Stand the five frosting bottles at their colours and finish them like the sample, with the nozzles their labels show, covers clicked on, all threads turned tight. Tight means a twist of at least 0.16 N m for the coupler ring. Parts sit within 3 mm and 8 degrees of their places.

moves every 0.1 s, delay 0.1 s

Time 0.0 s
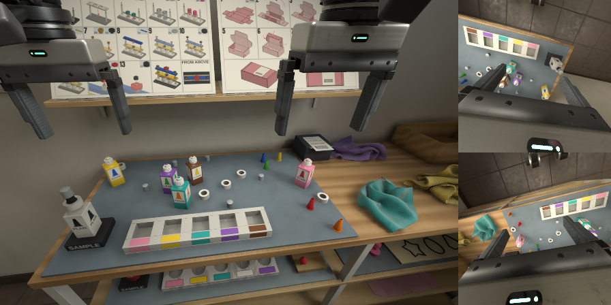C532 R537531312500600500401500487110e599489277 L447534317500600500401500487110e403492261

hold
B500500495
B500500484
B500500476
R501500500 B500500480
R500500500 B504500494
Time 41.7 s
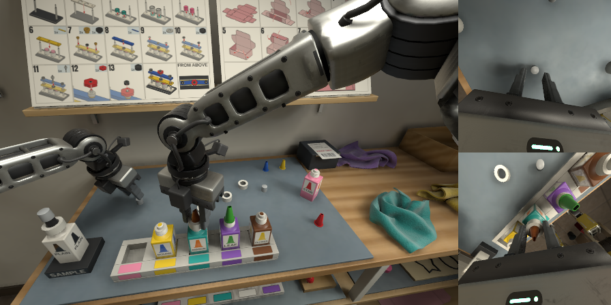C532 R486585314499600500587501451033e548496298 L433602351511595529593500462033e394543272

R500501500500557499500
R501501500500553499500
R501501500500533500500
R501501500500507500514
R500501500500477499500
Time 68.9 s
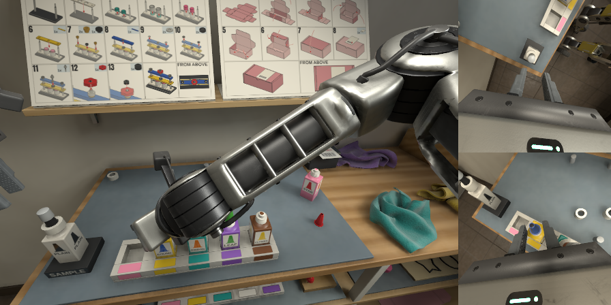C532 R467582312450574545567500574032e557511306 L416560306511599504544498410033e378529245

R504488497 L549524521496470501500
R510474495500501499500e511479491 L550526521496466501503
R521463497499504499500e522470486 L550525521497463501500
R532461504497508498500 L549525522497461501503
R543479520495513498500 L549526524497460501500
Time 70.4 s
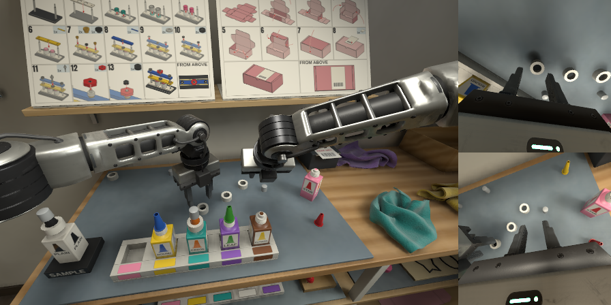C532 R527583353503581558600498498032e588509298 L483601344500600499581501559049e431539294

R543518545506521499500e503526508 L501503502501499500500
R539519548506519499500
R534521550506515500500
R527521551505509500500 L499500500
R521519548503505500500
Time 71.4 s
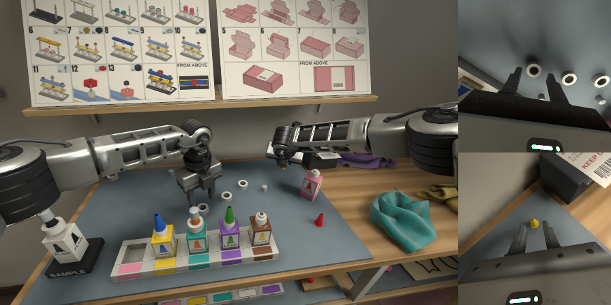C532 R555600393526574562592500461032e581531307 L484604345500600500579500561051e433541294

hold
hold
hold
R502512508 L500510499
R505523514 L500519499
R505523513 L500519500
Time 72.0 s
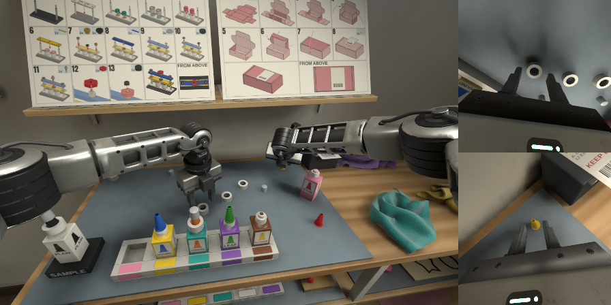C532 R556605397526574562592500462032e578535308 L484608344500600500579500561051e433543294

R503513509 L500511500
R501506504 L500505499
R500502502500500500483 L499502499500500500477
L500501500
R501500500
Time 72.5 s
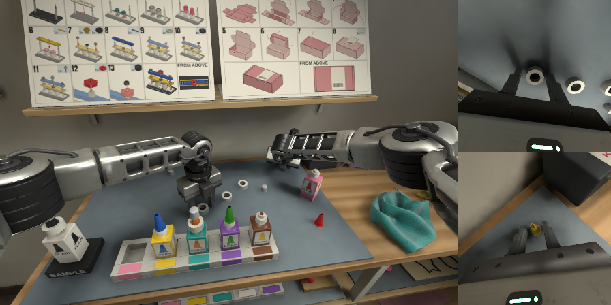C532 R557609399526574562592500462017e576539308 L484611344500600500579500561051e434545294

R500500500
hold
R500499500500500500497 L500499500
R499497498 L500495500
R496493489 L500483500
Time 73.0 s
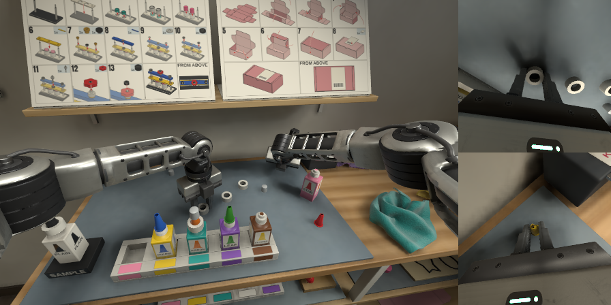C532 R557608399526574562592500462017e576538308 L484610344500600500579500561033e434544294

R491489477 L499470499500499500492
R485484464e517475494 L497456494500493500500
R481481455500498500500e519473492 L494446487500485500500
R478479451500489500500e527474487 L488446475500476500500
R478479452500478500500e536483482 L483452464499468500500
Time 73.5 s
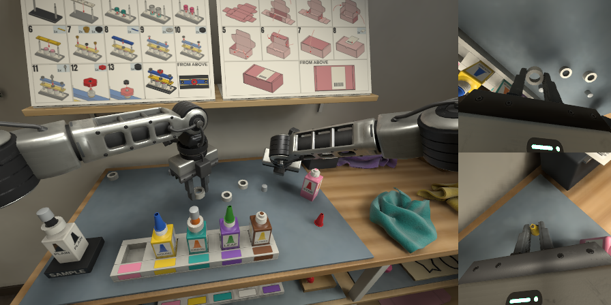C532 R550601382523574563594500465017e583529305 L482589340500600501569499573033e429535293

R479480456500472500500e540491478 L479459456499464500500
R481481461499470500500 L477464452499464500500
R482481465499469500500 L476472452499468500500
R483481466500469500500 L478481455499474500500
R486482467500469500500e531501473 L486500470499484500500
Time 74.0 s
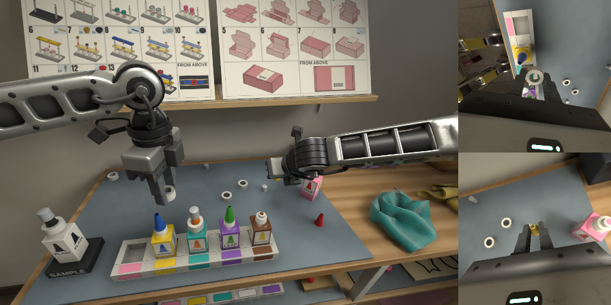C532 R539590360489574566599500517017e603522294 L471570316500600501514499599033e409524283

R487482468500469500500 L495515487e491503494
R488481468500469500500e524501474 L499515497
R488480467500469500500e522503475 L500506500499499500500
R489479466500469500500
R489479465500469500500 L500500500500500500500
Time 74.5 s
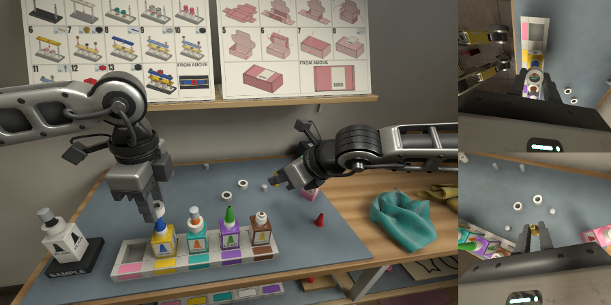C532 R532578340452574547569500572017e618522277 L468573311500600500503500600033e403524279

R488479461500469500500
R486482459500469500500
R482494461500473500500
R480509466499478499500
R483519480499487499500
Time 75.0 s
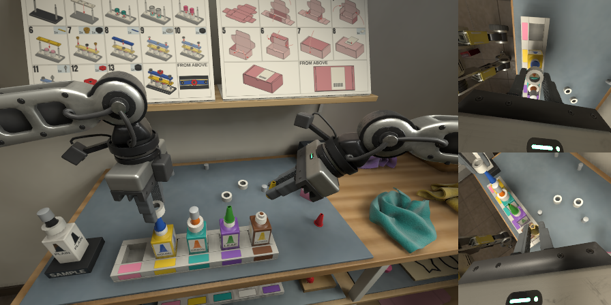C532 R523573319435574517525500597017e621524274 L468573311500600500504500600033e403524279

R489521494500495500500
R495514500
hold
hold
hold
R501503501499501500500 L500511500500495500500
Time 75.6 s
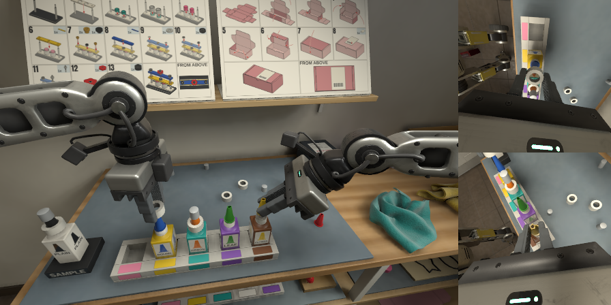C532 R520579318434574514520500598017e619525277 L468573311500600500504500600033e403524279

R502506502 L499521500500490500500
R501508502 L499523501500489500500
R500508501 L500520501500489500500
R500505500 L500515500
R501503500500500500515 L500510499500502500500
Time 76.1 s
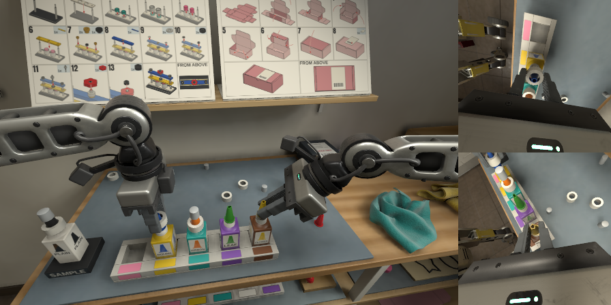C532 R521582319434574514521500598017e619526278 L468582311500600500488500599033e403528280

R500501500 L500505500500524500500
R500499500 L500501500500547500500
R500499500 L500501500500558500500
R501499499 L500501500500560500500
R509491498 L500501500500559500500
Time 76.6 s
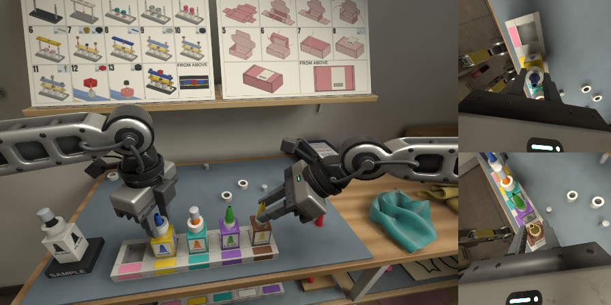C532 R521582319434574514521500598032e619526278 L468585311500600500543500590033e403530280

R518480499502499499500e511497481 L500501500500559500500e500501501
R523474509509493493503 L500501500500560500500
R520476522518485486505 L500501500500560500500
R506493534524478479500 L500501501500560500500
R490511541527473474504 L500501500500560500500
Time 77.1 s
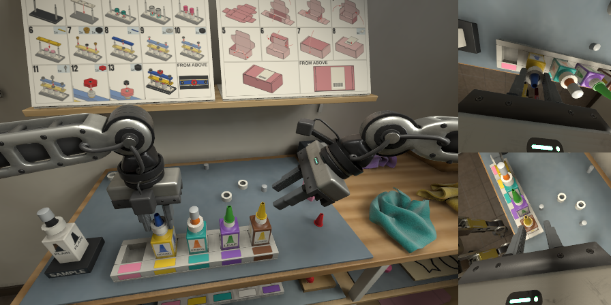C532 R529573322441578518510485598037e622524273 L468585311500600500600500501033e402531280

R483520542527470471500e457478544 L500501500500559500500e500500500
R483521539525469470503e453481540 L500501500500559500500
R484520537522468469500e450484536 L500501500500560500500
R484520537520468468503 L500501500500560500500
R484521539517468466500 L499501500500560500500
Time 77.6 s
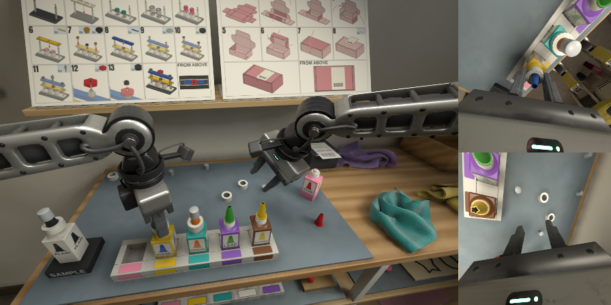C532 R522582346476591535435458564047e594513297 L468585311500600500535500406033e403533280

R485525540514469465503 L500501500500560500500
R487531540511471468500 L500501500500559500500
R491536537508476473500 L500501500500559500500
R497533528504486484500 L500501500500560500500
R500526518502495494500e488524507 L500501500500556500500e500499500
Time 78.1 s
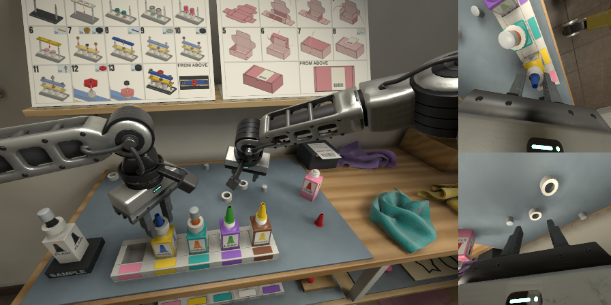C532 R515598366505587549401498514050e568519307 L468585311500600500432500427033e403534280

R501515508e499519504 L500501500500535500500
R500506502e501507501
L499501500500502500500
hold
hold
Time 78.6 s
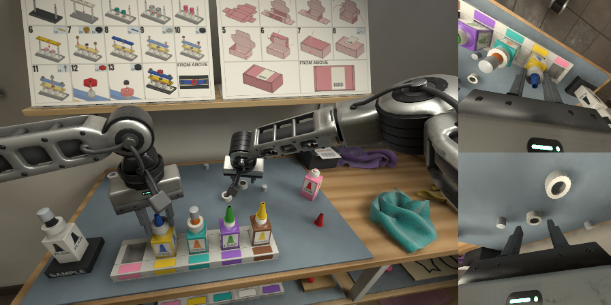C532 R515603369506586550401500513050e567523309 L468585311500600500407500462033e402534280

R500510504 L500501500500524500500
R501518507 L500501500500549500500
R501517506 L500501500500559501500
R501510504 L500501500500559501500
R500505503 L499501500500559500500
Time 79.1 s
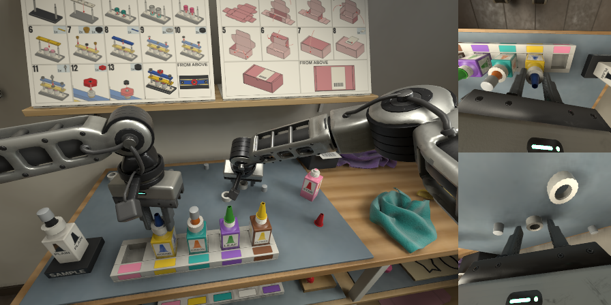C532 R516609372506587550401500513050e566528309 L468585311500600500404500530033e403535280

R500503501499500500478 L499501500500556500500
L499501500500535500500
R499500500 L500501500500509501513
L500501500500477501500e500495500
R500500500 L500501500500453500500
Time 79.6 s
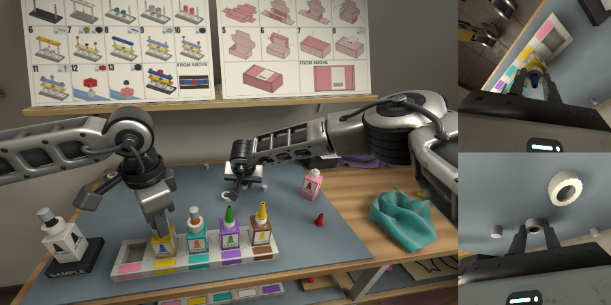C532 R516610372506587549401500513033e565528309 L468585311500600500440500580035e403535280

R501498500500500500492 L500499500500443500500
R500495500 L500499500500441500500
R499486497 L500500500500441500500
R499475493 L500500500500441500500
R499461489500498500500 L500500500500441500500
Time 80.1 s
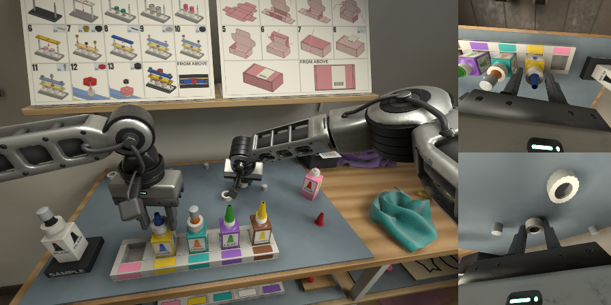C532 R516605371506587549401500513033e567524309 L468585311500600500402500482046e403534280

R499451485500495500500 L500500500500441500500
R499448479500486500500 L500500500500441500500e499495499
R499451472500477500500 L500500500501441500500
R501456463500470500500e542475478 L500499500501440500500
R503462455499466500500e546481475 L500500500500441500500
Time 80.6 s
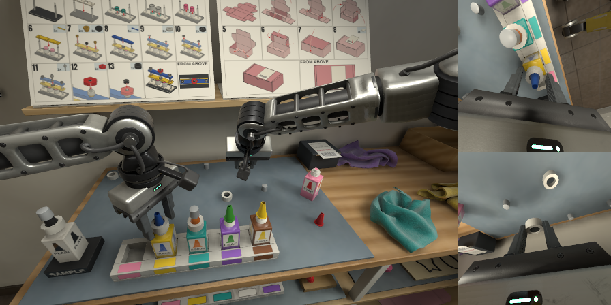C532 R515579360493587550401500487033e583509300 L468585311500600500472500404046e402532280

R505468450499464500500e548491473 L500500500500441500500
R507473447499464500500e546499471 L501500500500441500500
R508477445500466500500e542504471 L500500500500441500500
R508482445500468500500e536508473 L500500500500441500500
R507498452499474500500e528512479 L500500500500441500500
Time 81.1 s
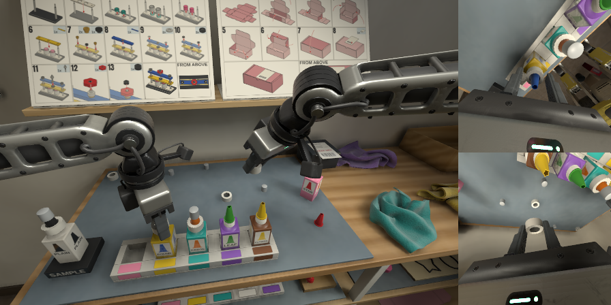C532 R518565335467587538425500434033e603508288 L468585311500600500566500425046e402532280

R506516463499482500500 L500500500500441500500
R503524479499490500500 L500500500500441500500
R501523493 L500500500500445500500
R500515499 L500500500500465500500
L500500500500487500500
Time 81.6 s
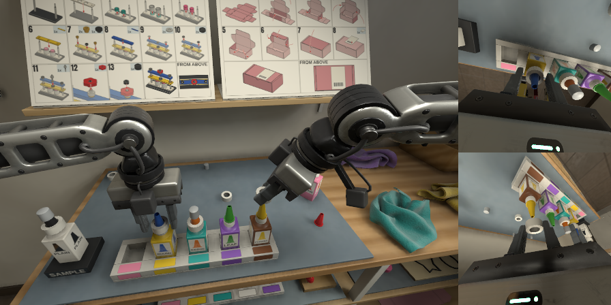C532 R521571318458587526447499415033e612514282 L468585311500600500596500529046e402531280

L500500500
hold
L500500500500497500500
L500500500500476500500
L500500500500453500500
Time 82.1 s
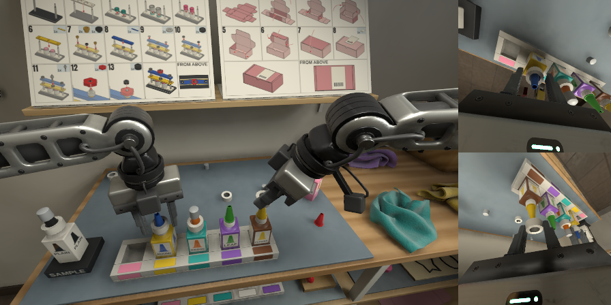C532 R521572318458587526447499415033e612514282 L468585311500600500592500540046e403531280

L500500500500443500500
L500500500500441500500
L500500500500441500500e501494500
L500500500500445500482
L500500500500466500500
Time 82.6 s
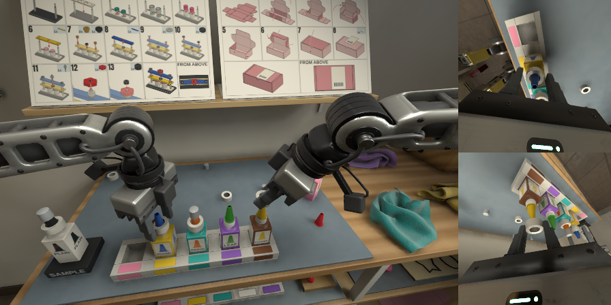C532 R521572318458587526447499415033e612514283 L468585311500600500510500599041e403529280

L500500500500488500500
hold
L500500500500504500493
L500500500500524500504
L500500500500546500500
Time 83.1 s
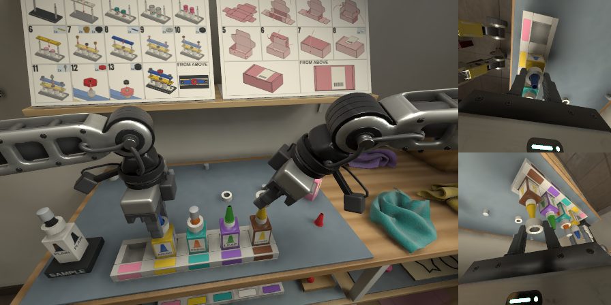C532 R521572318458587526447499415033e612514283 L468585311500600500497500600033e403529280

L500501500500557500500
L500501500500559500500
L500501500500559500500
R500502501 L500501500500559500500
R500510501501500500500 L500501500500560500500e500499500
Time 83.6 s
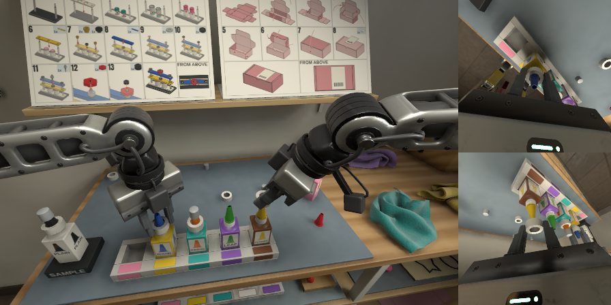C532 R521572318458587526447499415033e612515283 L468585311500600500585500552033e402532280

R500518501 L500501499500560500500
R500521500 L500501499500559500500
R500520500 L499501500500559500500
R500515500 L499501500500559500500
R500510500 L499501500500559501500
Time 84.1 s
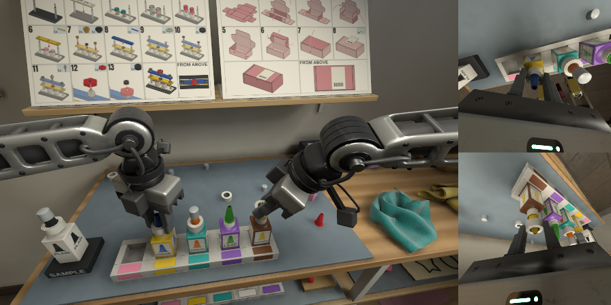C532 R521581319458587527447500415033e611518285 L468585311501600500585500447033e402533280

R500505500 L499501500500559501500
R500502500500500500517 L499501500500559500500
L499501500500560500500e500500500
R500500500499500498500 L500501500500560501500
R500501501495500491500 L500501500500559501500
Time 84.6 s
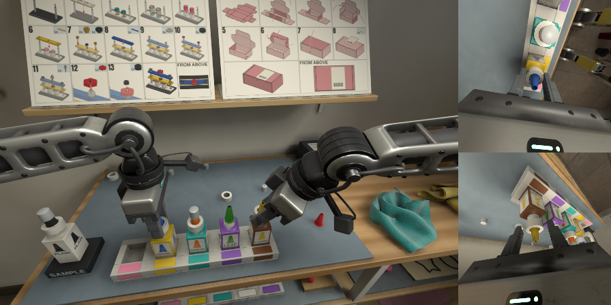C532 R521584319458587527447500415050e611519285 L468586311500600500490500401033e403534280

R500501501491500485500 L499501500500559500500
R500501500488500481500e467478520 L499501500500559499500
R501501499488500480500 L500501500500559500500
R502501499488500480500 L500501500500559500500
R502501499488500482500 L500501500500559500500
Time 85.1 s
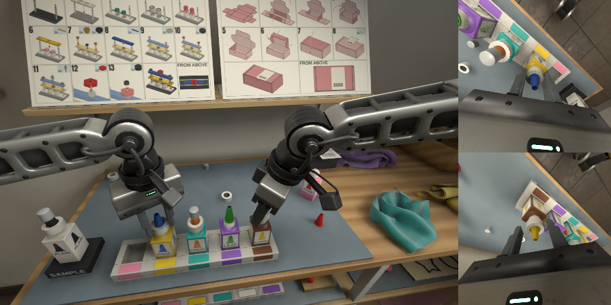C532 R521584319487599509447501415050e593509296 L468586311500600500407500464033e403535280

R501501499493500489500e482497509 L500501500500559500500e500497500
R500501499498500496478 L500501500500560500500
L500501500500560501500
R500501501500504500500 L500501500500555500500
R500501501500525500500e498495499 L500500500500534500500
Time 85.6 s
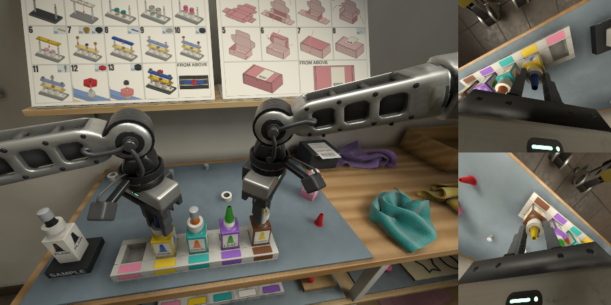C532 R521584318500600501446501416033e588509298 L468586311500600500426500567033e402535280

R500501500500547500492 L500500500500509500513
R500501500500556500500e495489497 L500500500499478500500
R500501500500558500500 L500500500499453500500
R500501500500559500500e495489497 L500500500500443500500
R501501500500559500500 L500500501500441500500
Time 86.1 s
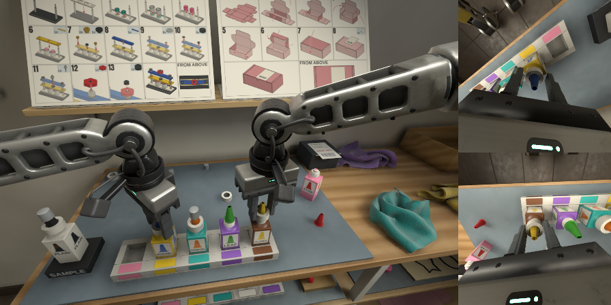C532 R521584318501600500401501489033e585503297 L468586311500600500411500546046e403535280

R501501500500559500500e494488496 L500500501500441500500
R500501500500559500500 L500500500500441500500
R500501500500559500500e498497499 L500500500500441500500e500496500
R500501500500558500500e500501500 L500500500500441500500
R501501500500558500500e500503501 L501500500500441500500
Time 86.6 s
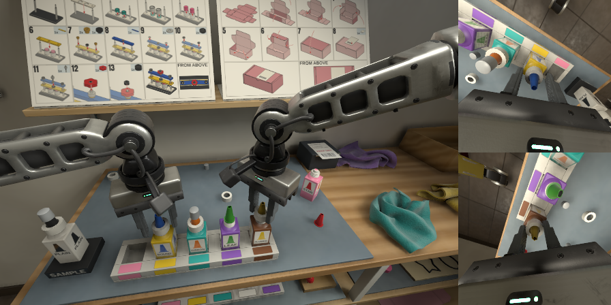C532 R521585318500600499446501584033e583500296 L468586311500600500419500441046e403534280

R500501500500559500500e500501500 L500500500500441500500
R500501500500559499500e501502501 L500500500500441500500
R500501500500559499500 L500500500500440500500
R501501500500559500500e501500500 L500500500500441500500
R501501500500559500500 L500500500500441500500
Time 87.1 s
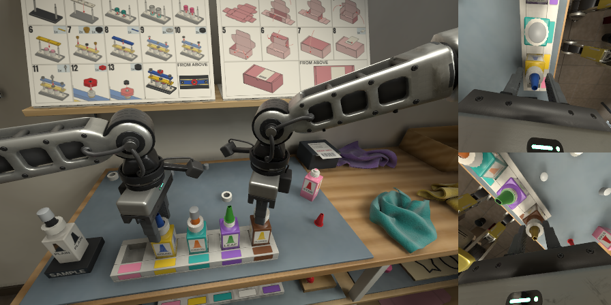C532 R521585318500600499550501587033e584500296 L468586311500600500517500401046e403533280

R500501500500559500500e500501500 L500500500500441500500
R500501500500559499500 L500500500500441500500
R500501500500559500500e501502501 L500500500500441500500e500496500
R500501500500558500500 L500500500500441500500
R500501500500558500500e501502501 L501500500500441500500
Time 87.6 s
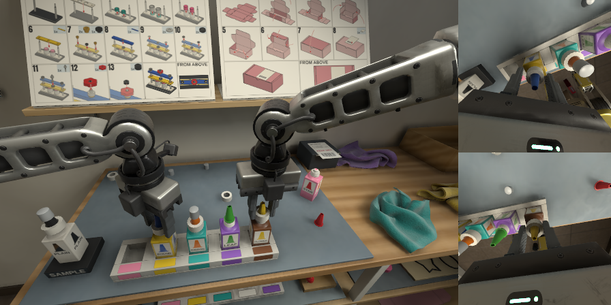C532 R522585318499600500600501494033e584500296 L468586311500600500596500471046e402532280

R500501500500559500500 L500500500500441500500
R500501500500559500500e501503501 L500500501500441500500
R500501500500559500500 L500500500500441500500
R500501500499559500500 L500500500500440500500
R500501500500555500500 L500500500500440500500e501494500
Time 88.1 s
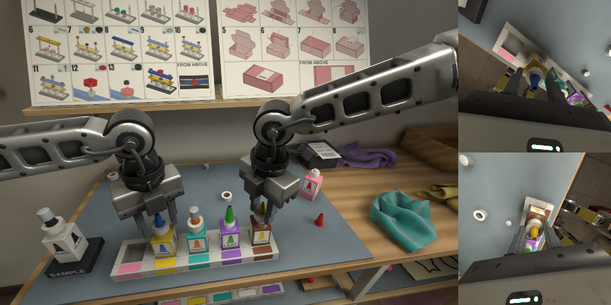C532 R522585318499600501550501414033e584500296 L468586311500600500577500564046e402532280

R500501500500534500500 L500500500500441500500
R500501500500512500500 L500500500500445500482
L500500500500466500500
R500501500500500500500 L500500500500488500500
hold
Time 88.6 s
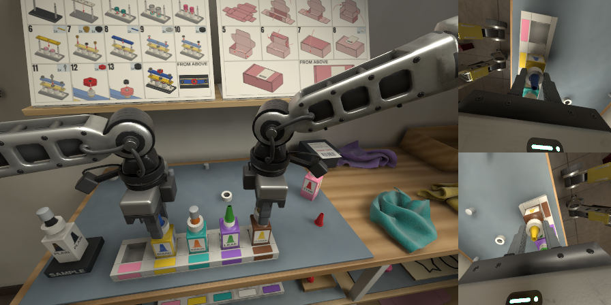C532 R522585318500600501500501400033e581497294 L468586311500600500491500600032e403530280

hold
L500500501500500500493
L500500501500500500504
hold
L500500500
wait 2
L500500500500525500500
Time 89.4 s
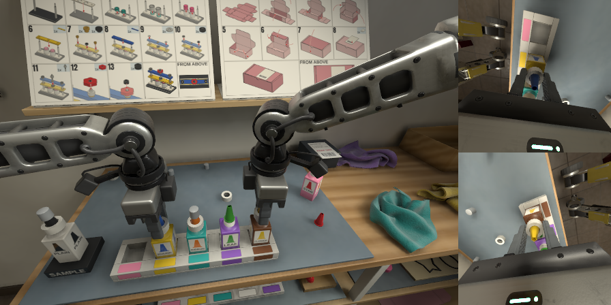C532 R522585318500600501500501400033e581497294 L468586311500600500490500599033e403530280

L500500500500549500500
L500500500500558500500
L500500500500559500500
L500500500500559500500
L500500500500559500500e500499500
